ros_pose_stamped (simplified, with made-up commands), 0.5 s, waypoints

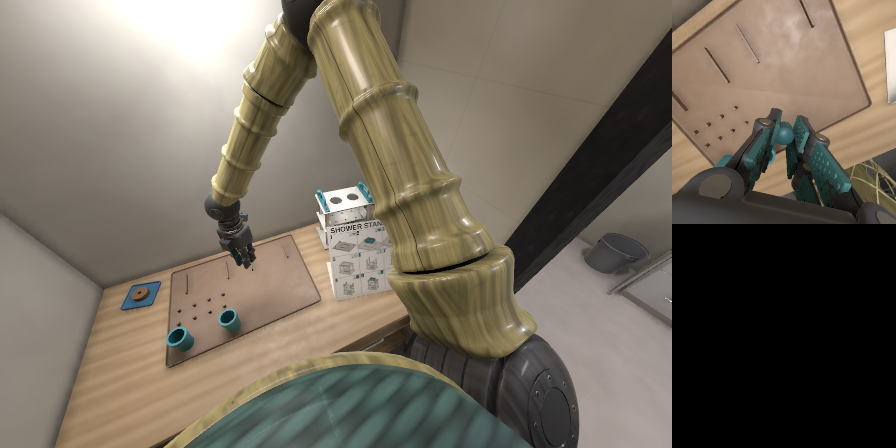R 678 -75 225, 0 1 -100, -84 -54 -1, 18. Base. Head -36 43. Camera 117 -48 829, 59 -42 -68, -58 -81 0
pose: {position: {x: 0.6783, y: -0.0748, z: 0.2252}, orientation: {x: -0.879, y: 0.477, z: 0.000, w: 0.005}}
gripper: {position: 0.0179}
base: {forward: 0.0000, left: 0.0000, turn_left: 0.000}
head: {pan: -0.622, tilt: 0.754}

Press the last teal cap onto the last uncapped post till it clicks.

pose: {position: {x: 0.7044, y: -0.2478, z: 0.2707}, orientation: {x: -0.959, y: 0.285, z: 0.002, w: 0.000}}
gripper: {position: 0.0000}
head: {pan: -0.620, tilt: 0.753}
